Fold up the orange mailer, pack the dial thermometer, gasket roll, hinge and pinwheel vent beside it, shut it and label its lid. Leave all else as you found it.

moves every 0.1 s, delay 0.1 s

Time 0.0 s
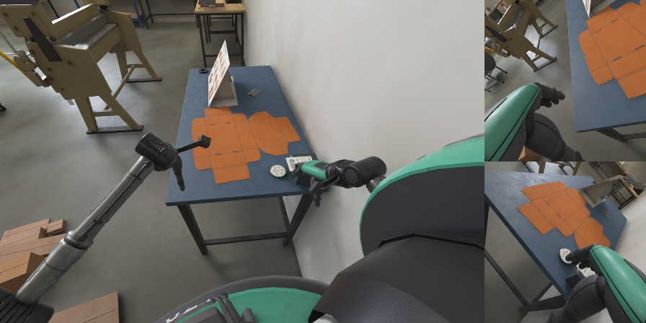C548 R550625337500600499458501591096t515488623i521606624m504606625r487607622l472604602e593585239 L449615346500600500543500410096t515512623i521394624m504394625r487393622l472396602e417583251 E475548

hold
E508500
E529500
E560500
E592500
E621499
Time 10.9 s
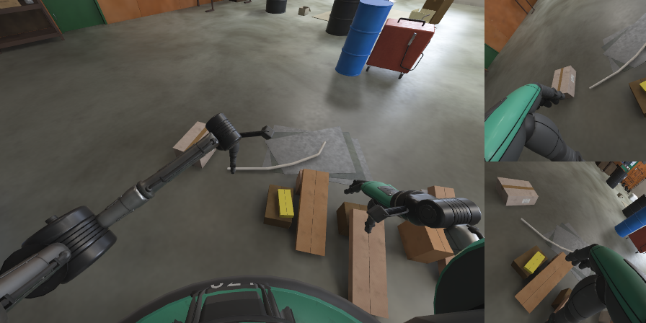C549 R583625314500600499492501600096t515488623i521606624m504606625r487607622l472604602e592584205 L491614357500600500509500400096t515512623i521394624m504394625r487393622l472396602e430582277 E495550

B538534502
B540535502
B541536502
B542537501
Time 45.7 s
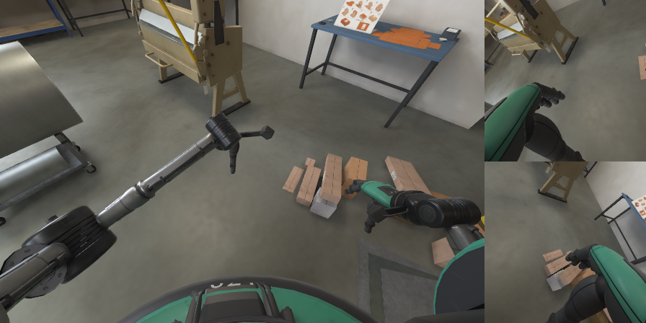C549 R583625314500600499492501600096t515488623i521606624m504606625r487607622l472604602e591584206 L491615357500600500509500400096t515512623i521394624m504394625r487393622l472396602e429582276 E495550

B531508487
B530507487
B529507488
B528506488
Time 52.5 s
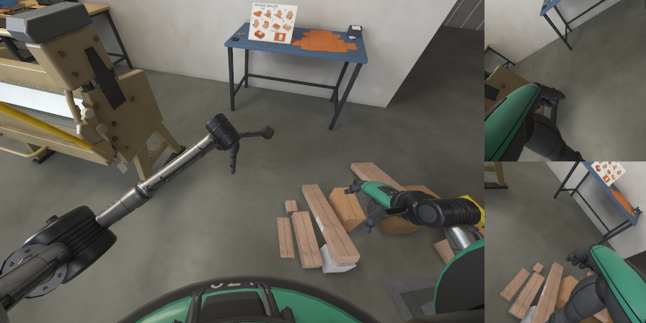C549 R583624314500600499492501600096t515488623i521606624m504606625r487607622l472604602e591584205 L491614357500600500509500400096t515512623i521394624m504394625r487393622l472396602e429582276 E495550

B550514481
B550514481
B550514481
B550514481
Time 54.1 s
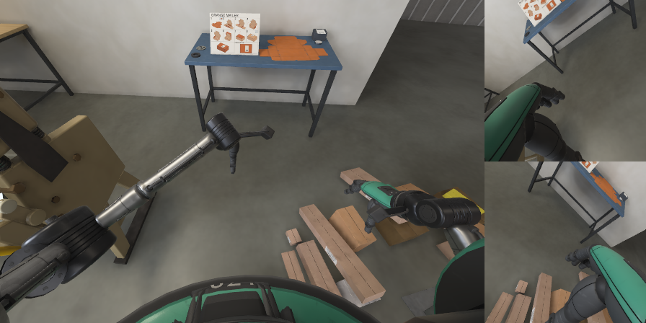C549 R583624314500600499492501600096t515488623i521606624m504606625r487607622l472604602e591584205 L491615357500600500509500400096t515512623i521394624m504394625r487393622l472396602e429582276 E495550

B547513482
B546513483
B545513483
B544513483
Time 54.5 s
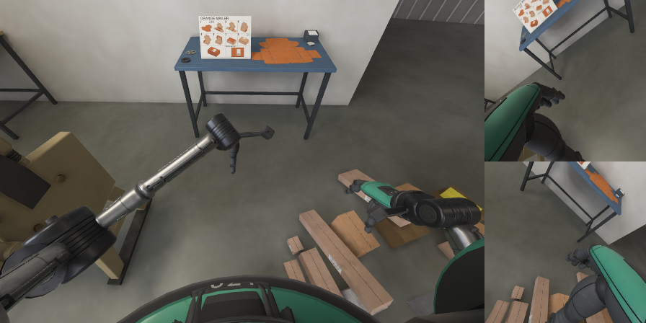C549 R583625314500600499492501600096t515488623i521606624m504606625r487607622l472604602e591584205 L491615357500600500509500400096t515512623i521394624m504394625r487393622l472396602e429582276 E495550

B544513483
B543512484
B543512484
B542512485
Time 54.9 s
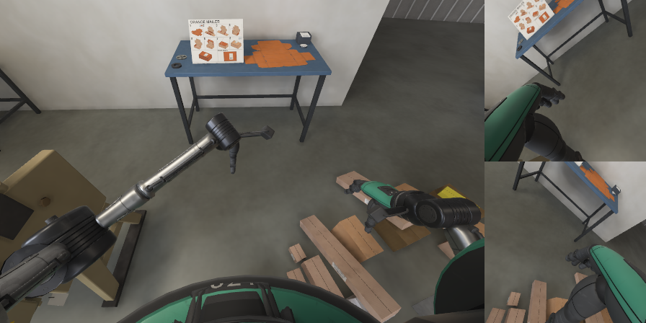C549 R583624314500600499492501600096t515488623i521606624m504606625r487607622l472604602e591584205 L491615357500600500509500400096t515512623i521394624m504394625r487393622l472396602e429582276 E495550

B541512485
B539511485
B539511485
B538511486
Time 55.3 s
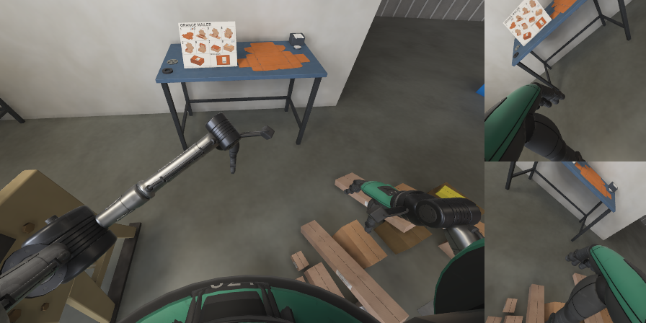C549 R583624314500600499492501600096t515488623i521606624m504606625r487607622l472604602e591584205 L491615357500600500509500400096t515512623i521394624m504394625r487393622l472396602e429582276 E495550

B537511486
B535510487
B534510487
B533509487
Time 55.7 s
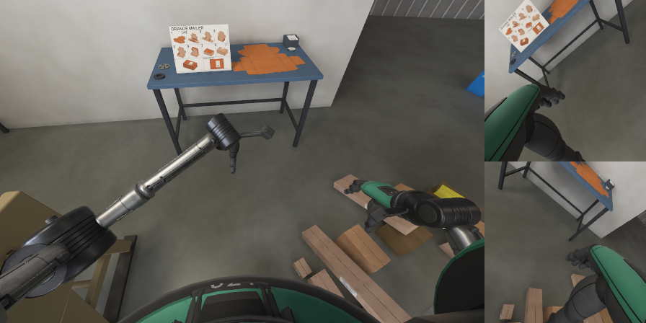C549 R583625314500600499492501600096t515488623i521606624m504606625r487607622l472604602e591584205 L491615357500600500509500400096t515512623i521394624m504394625r487393622l472396602e429582276 E495550

B533509488
B531509489
B530509489
B528508489
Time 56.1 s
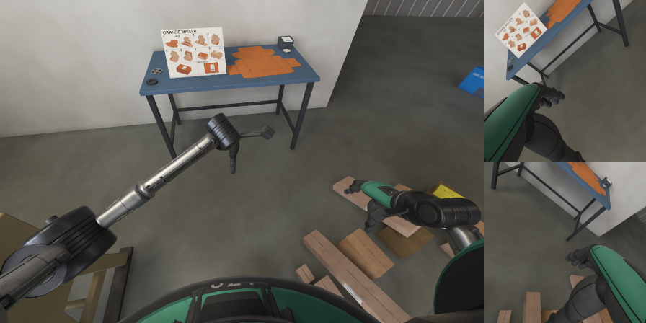C549 R583625314500600499492501600096t515488623i521606624m504606625r487607622l472604602e591584206 L491615357500600500509500400096t515512623i521394624m504394625r487393622l472396602e429582277 E495550

B527508490
B526508490
B525507490
B523506491
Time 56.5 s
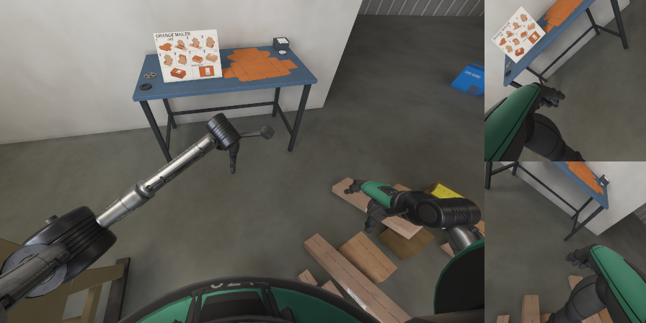C549 R583624314500600499492501600096t515488623i521606624m504606625r487607622l472604602e591584206 L491614357500600500509500400096t515512623i521394624m504394625r487393622l472396602e429582277 E495550

B521506492
B520506493
B519506493
B518505493
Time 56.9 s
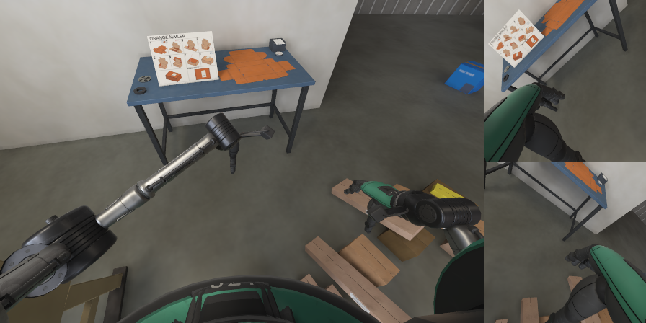C549 R583625314500600499492501600096t515488623i521606624m504606625r487607622l472604602e590584206 L491615357500600500509500400096t515512623i521394624m504394625r487393622l472396602e429582277 E495550

B516505494
B514504495
B513504495
B511503496
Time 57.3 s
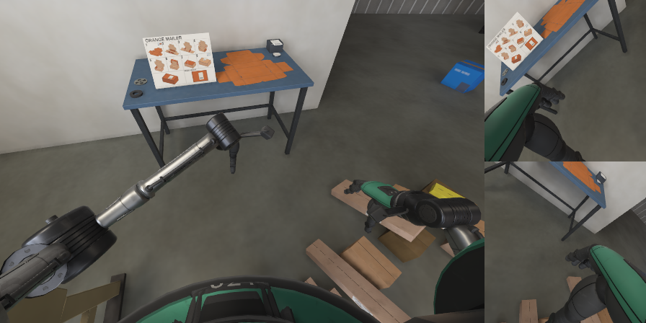C549 R583625314500600499492501600096t515488623i521606624m504606625r487607622l472604602e590584206 L491615357500600500509500400096t515512623i521394624m504394625r487393622l472396602e429582277 E495550

B510503496
B508503497
B507502497
B505501498
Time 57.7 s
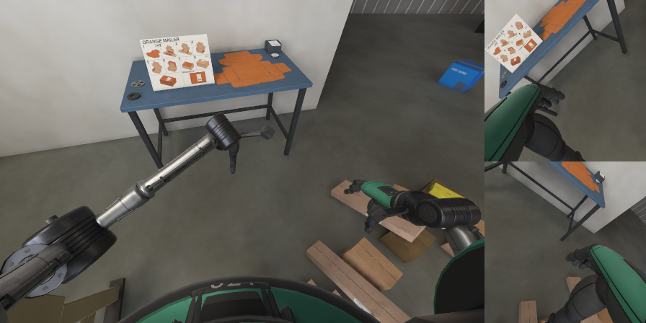C549 R583625314500600499492501600096t515488623i521606624m504606625r487607622l472604602e590584207 L491615357500600500509500400096t515512623i521394624m504394625r487393622l472396602e428582278 E495550

B504501499
hold
hold
hold
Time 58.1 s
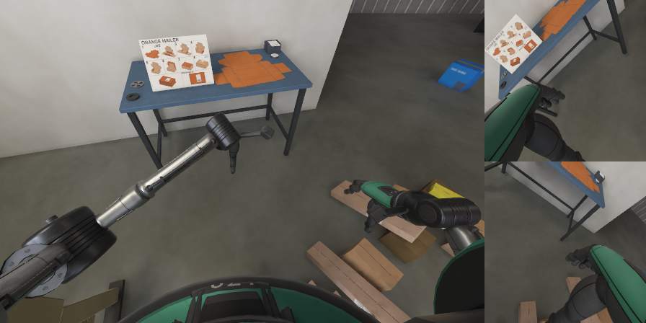C549 R583625314500600499492501600096t515488623i521606624m504606625r487607622l472604602e590584207 L491615357500600500509500400096t515512623i521394624m504394625r487393622l472396602e428582278 E495550

hold
B502500500
B506499501
B509499501
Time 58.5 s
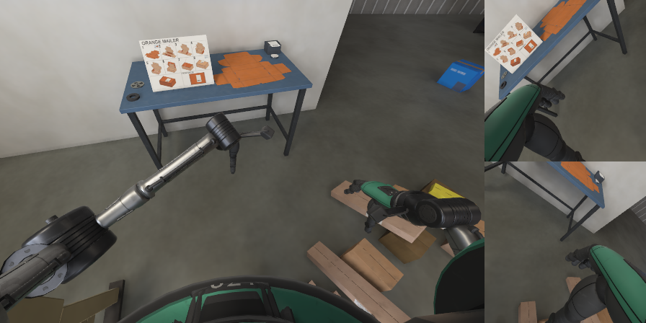C549 R583624314500600500492500600096t515488623i521606624m504606625r487607622l472604602e590584207 L491614357500600500509500400096t515512623i521394624m504394625r487393622l472396602e428582279 E495550

B512499501
B515499502
B518498502
B520498502
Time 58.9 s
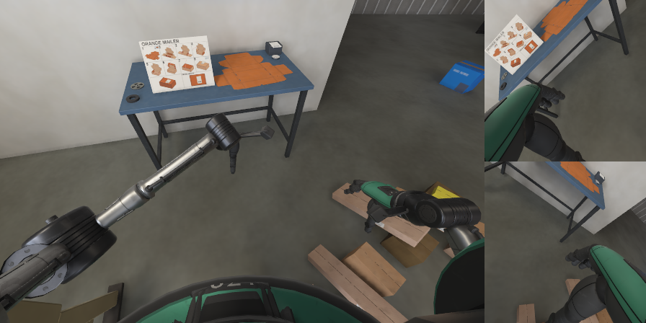C549 R583624314500600499492501600096t515488623i521606624m504606625r487607622l472604602e590584206 L491614357500600500509500400096t515512623i521394624m504394625r487393622l472396602e428582278 E495550

B523497503
B526497503
B529497503
B531497504
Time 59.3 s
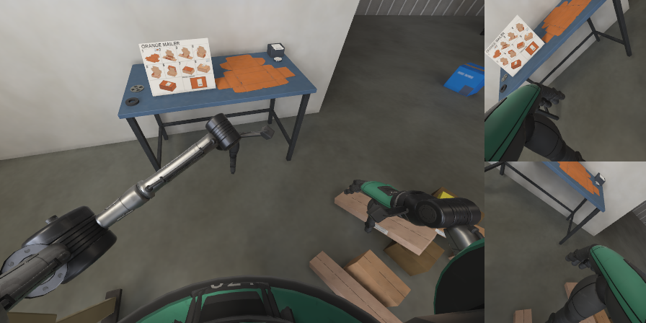C549 R583624314500600500492500600096t515488623i521606624m504606625r487607622l472604602e590584206 L491614357500600500509500400096t515512623i521394624m504394625r487393622l472396602e428582278 E495550

B533497504
B535496504
B538496504
B540496505
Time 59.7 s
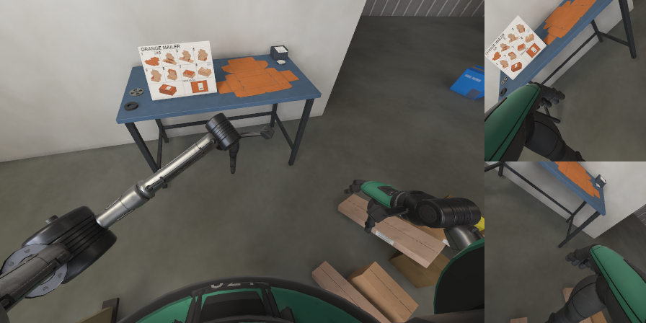C549 R583624314500600499492501600096t515488623i521606624m504606625r487607622l472604602e590584205 L491614357500600500509500400096t515512623i521394624m504394625r487393622l472396602e428582277 E495550

B541496505
B542495505
B544495505
B546495505
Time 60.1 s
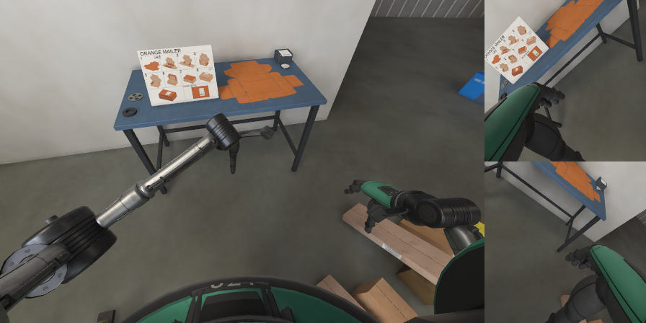C549 R583624314500600499492501600096t515488623i521606624m504606625r487607622l472604602e590584204 L491615357500600500509500400096t515512623i521394624m504394625r487393622l472396602e428582276 E495550

B546496505
B547495506
B548495506
B548495506
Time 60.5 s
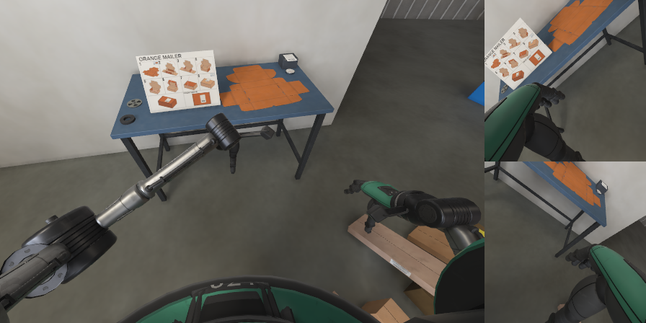C549 R583624314500600499492501600096t515488623i521606624m504606625r487607622l472604602e590584204 L491614357500600500509500400096t515512623i521394624m504394625r487393622l472396602e428582276 E495550

B548495505
B548495505
B548495506
B547495506
